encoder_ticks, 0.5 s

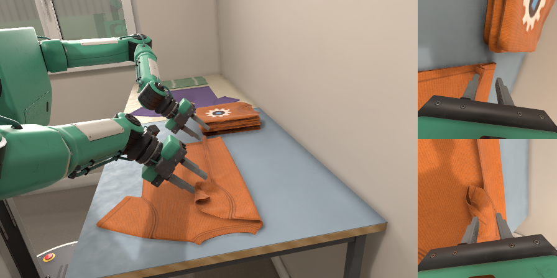R joints 86 66 -111 134 -156 68 1, 533 -291 55, 70 -5 -71, 71 -5 70, 36. L joints 88 23 -109 112 34 -75 11, 612 29 50, 70 -5 -71, 71 -4 71, 36. Torso joints 535. Base. Camera 461 -898 428, 17 90 -40, 97 -22 -9
3026,2796,785,3568,270,2821,2063,36,3052,2313,803,3320,2430,1196,2172,36,535,0,0,2048

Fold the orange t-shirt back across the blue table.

3055,2817,776,3619,284,2851,2065,36,3076,2319,804,3370,2447,1164,2191,36,534,0,0,2048
